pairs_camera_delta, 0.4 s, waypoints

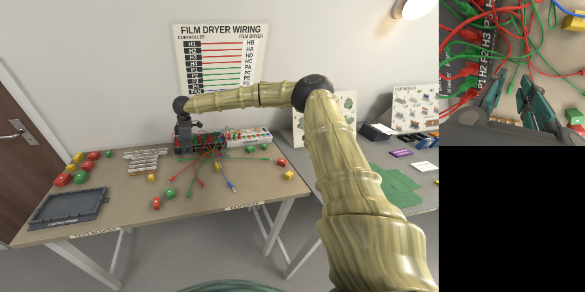R -164 12 851, -3 79 61, 13 61 -78, 30. Base. Head -17 38. Camera 609, 0 -79 -61

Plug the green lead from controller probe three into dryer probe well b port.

position x=-11 y=+17 z=+12 rotation rx=+0.4 ry=-0.3 rz=+0.1
